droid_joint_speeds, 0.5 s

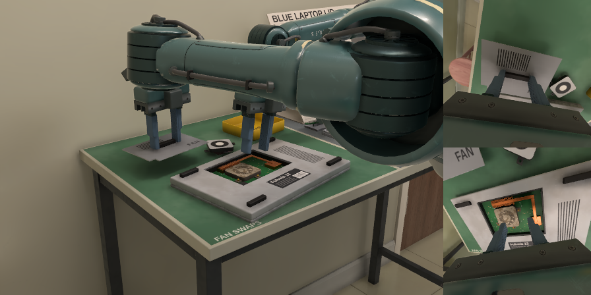R joints 90 20 -94 98 -89 77 -102, 427 10 60, 0 17 -99, 0 -99 -17, 43. L joints 91 16 -97 58 95 -85 42, 589 112 61, -1 0 -100, 0 -100 0, 48. Torso joints 364. Base. Camera -198 721 425, 66 -65 -36, -71 -71 -2

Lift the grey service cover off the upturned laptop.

[0.06, -0.39, -0.07, -0.31, 0.03, 0.23, 0.08, 0.42, -0.17, -0.11, 0.00, -0.30, -0.07, 0.12, -0.18, 0.66, 0.000, 0.000, 0.000, 0.000]
